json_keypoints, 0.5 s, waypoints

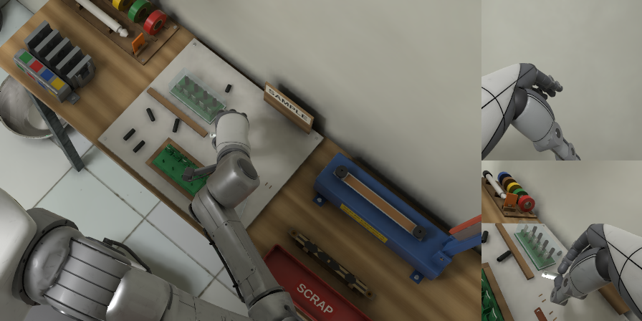R 507 -231 63, 17 20 -97, 91 35 23, 0, tips 18 39 123, 19 60 124, 7 48 73, -11 44 65. L 442 54 699, 36 -89 -28, -91 -26 -33, 104, tips 9 10 133, 25 -112 135, 7 -113 135, -11 -113 131. Camera -13 -516 1665, 29 13 -95, 44 -90 1
{"right": {"points": [486.9, -254.9, 178.7, 498.0, -234.4, 60.6, 516.2, -227.5, 65.2], "thumb": [17.7, 38.7, 122.6], "index": [19.3, 60.1, 123.7], "middle": [7.3, 47.6, 72.9], "ring": [-10.6, 44.3, 64.8]}, "left": {"points": [398.8, 161.0, 732.5, 385.9, 38.1, 678.3, 498.1, 70.5, 719.2], "thumb": [8.8, 9.9, 133.1], "index": [24.9, -112.5, 134.8], "middle": [6.5, -112.5, 135.3], "ring": [-11.4, -113.2, 131.3]}}

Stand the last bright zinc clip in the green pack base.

{"right": {"points": [407.8, -217.1, 174.4, 459.3, -236.0, 67.2, 471.8, -221.3, 72.5], "thumb": [18.7, 44.2, 120.5], "index": [20.2, 55.1, 121.7], "middle": [7.3, 47.6, 70.5], "ring": [-10.6, 45.7, 62.3]}, "left": {"points": [398.8, 160.7, 732.4, 386.0, 37.8, 678.2, 498.1, 70.2, 719.3]}}
